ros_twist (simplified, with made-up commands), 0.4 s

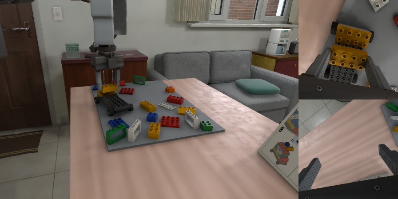R 457 -74 1161, 0 0 -100, 0 100 0, 110. L 344 403 917, 0 0 -100, 81 58 0, 62. Base. Camera 510 -375 1184, -1 92 -38, 100 2 2

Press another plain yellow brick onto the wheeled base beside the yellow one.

right_twist: {linear: {x: 0.000, y: 0.000, z: 0.000}, angular: {x: 0.00, y: 0.00, z: 0.00}}
right_gripper: {position: 0.110}
left_twist: {linear: {x: 0.002, y: 0.001, z: -0.014}, angular: {x: 0.00, y: 0.00, z: -0.02}}
left_gripper: {position: 0.051}
cmd_vel: {linear: {x: 0.000, y: 0.000}, angular: {z: 0.000}}
